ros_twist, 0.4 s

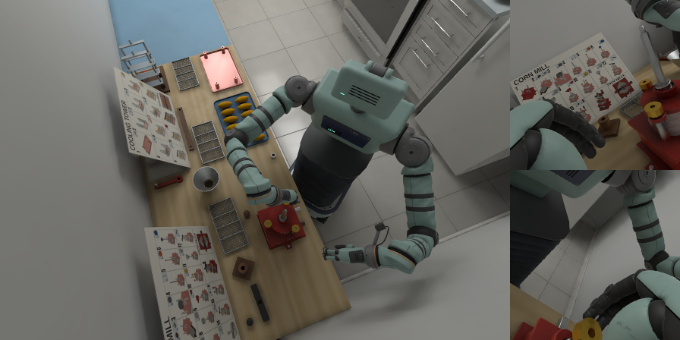R 487 -47 164, 0 -1 -100, -62 78 -1, 20, tips 13 23 105, 17 56 105, 3 55 105. L 549 161 181, -5 -42 -91, -75 62 -25, 32, tips 13 -17 105, 18 -62 105, 3 -61 105. Base. Camera 743 21 1047, -31 -24 -92, -55 83 -3

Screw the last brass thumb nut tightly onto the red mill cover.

right_twist: {linear: {x: -0.002, y: -0.003, z: -0.009}, angular: {x: 0.03, y: -0.03, z: 0.00}}
right_gripper: {position: 0.005}
right_thumb: {thumb_x: 0.000, thumb_y: 0.000, thumb_z: 0.000}
right_index: {index_x: 0.000, index_y: 0.000, index_z: 0.000}
right_middle: {middle_x: 0.000, middle_y: 0.000, middle_z: 0.000}
left_twist: {linear: {x: 0.000, y: -0.001, z: 0.000}, angular: {x: 0.00, y: 0.00, z: 0.00}}
left_gripper: {position: 0.032}
left_thumb: {thumb_x: 0.000, thumb_y: 0.000, thumb_z: 0.000}
left_index: {index_x: 0.000, index_y: 0.000, index_z: 0.000}
left_middle: {middle_x: 0.000, middle_y: 0.000, middle_z: 0.000}
cmd_vel: {linear: {x: 0.000, y: 0.000}, angular: {z: 0.000}}
